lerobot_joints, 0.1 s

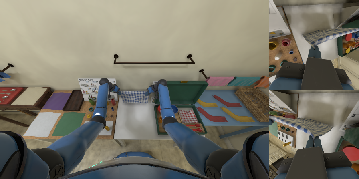R joints 1 29 73 28 -92 -17, 673 -119 250, 14 46 -88, 37 -85 -38, 8. L joints 3 30 73 26 -94 -21, 678 150 255, 15 -42 -89, -39 -86 34, 2. Torso joints 841. Base. Head 0 50. Camera 154 0 982, 62 0 -78, 0 -100 0
{"right_j1.pos": 0.7, "right_j2.pos": 29.5, "right_j3.pos": 73.0, "right_j4.pos": 27.5, "right_j5.pos": -91.7, "right_j6.pos": -17.3, "right_grip.pos": 8, "left_j1.pos": 3.0, "left_j2.pos": 30.3, "left_j3.pos": 73.2, "left_j4.pos": 25.5, "left_j5.pos": -93.6, "left_j6.pos": -20.5, "left_grip.pos": 2, "t1.pos": 841.1, "forward.pos": 0.0, "left.pos": 0.0, "turn_left.pos": 0.0, "pan.pos": 0.1, "tilt.pos": 50.1}

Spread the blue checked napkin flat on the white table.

{"right_j1.pos": 0.7, "right_j2.pos": 27.1, "right_j3.pos": 73.4, "right_j4.pos": 26.8, "right_j5.pos": -92.7, "right_j6.pos": -16.1, "right_grip.pos": 4, "left_j1.pos": 2.6, "left_j2.pos": 27.8, "left_j3.pos": 73.8, "left_j4.pos": 24.6, "left_j5.pos": -94.3, "left_j6.pos": -19.0, "left_grip.pos": 0, "t1.pos": 841.2, "forward.pos": 0.0, "left.pos": 0.2, "turn_left.pos": 0.0, "pan.pos": 0.0, "tilt.pos": 50.1}
